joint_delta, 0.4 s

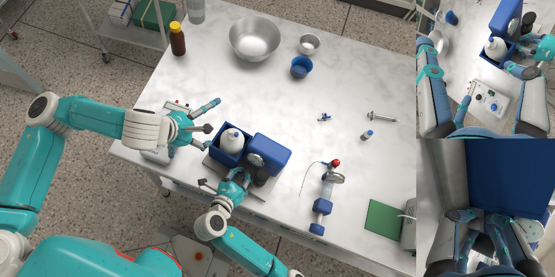R joints 29 18 -58 119 -31 -97 113, 461 -107 50, 90 -14 -40, 17 -74 65, 21, tips 0 -26 123, 9 0 123, 0 9 123, -26 0 123. L joints 79 35 -45 114 -116 98 -33, 464 43 253, 50 -27 -82, -46 -89 0, 84, tips 0 49 123, 96 0 109, 0 -49 123, -96 0 109. Torso joints 470. Camera 201 -106 929, 35 15 -93, 38 -92 -1

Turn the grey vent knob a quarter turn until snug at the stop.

R498412517426415418512500t500500500i500500500r500500501 L500500500500500500500501t500500500i500500500m500500500r500500500
